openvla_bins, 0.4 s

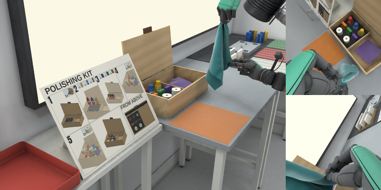R 398 -141 1418, -95 -16 25, 30 -40 87, 0, tips 15 42 126, 24 50 125, 6 51 127, -10 43 56, -22 42 51. L 336 -310 1313, 19 58 79, 61 -70 37, 0, tips 14 -41 124, 24 -48 125, 6 -50 126, -10 -43 56, -22 -42 51. Base. Camera 1439, 0 -91 -42

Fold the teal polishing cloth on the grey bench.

138 118 138 131 91 118 0 128 128 128 128 128 128 128 128 128 128 128 128 128 128 128 127 131 127 117 155 154 0 128 128 128 128 128 128 128 128 128 128 128 128 128 128 128 128 128 128
